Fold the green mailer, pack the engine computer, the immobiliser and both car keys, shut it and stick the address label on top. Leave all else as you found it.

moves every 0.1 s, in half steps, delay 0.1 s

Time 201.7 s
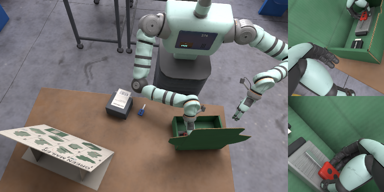C559 R566746334500600500504500400028t512515605i518556605m503556605e500714393 L627720357500600500554500584056t513495604i517427605m503427605e700682419

Rt500495500i500512500m500512500
Rt501498500i499512499m500511499
Ri499506499m500508499
Ri500499500m500502500
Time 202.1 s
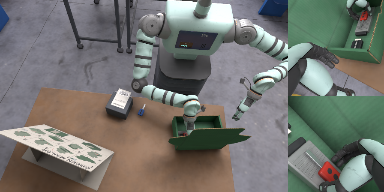C559 R566746334500600500504500400044t512511605i518568605m503568605e500714394 L627720357500600500554500584056t513495604i517427605m503427605e700682419

Rt500502500m500497501
R499490502t500502500i500496501
R499476502i500498500m500496500
R498454503
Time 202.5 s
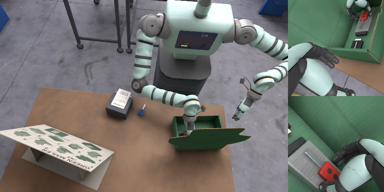C559 R566746334499600500504500400043t513512605i518567605m503568606e501714393 L627720357500600500554500584056t513495604i517427605m503427605e700682419

R498430503
R499422502 L471498505500510500500
R499430502e511480480 L421498509500526500500
R474440507497490500500 L384496510500536500500
